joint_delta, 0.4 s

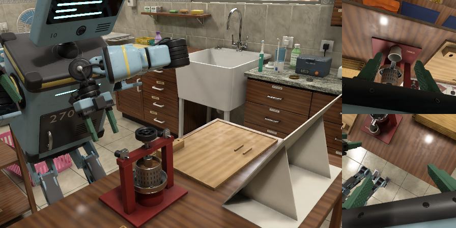R joints 150 73 -70 124 -59 98 -163, 371 -283 323, 30 31 -90, 70 -71 -1, 110. L joints 138 6 -87 123 86 -98 -59, 368 -22 156, 42 4 -90, -8 100 1, 66. Torso joints 352. Base. Camera 1143 -432 577, -69 61 -39, 67 74 -2

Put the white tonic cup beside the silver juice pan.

done
